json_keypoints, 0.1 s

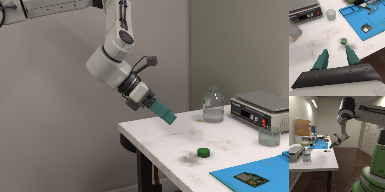R 289 -582 102, 21 -71 -67, -92 -39 12, 56. Camera -703 -852 441, 91 31 -26, 31 -95 -4
{"arm": {"points": [264.0, -497.0, 182.2, 324.0, -567.6, 97.0, 254.5, -596.9, 106.2]}}

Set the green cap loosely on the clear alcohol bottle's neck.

{"arm": {"points": [267.4, -505.9, 168.3, 321.2, -587.6, 89.1, 247.7, -606.0, 94.6]}}
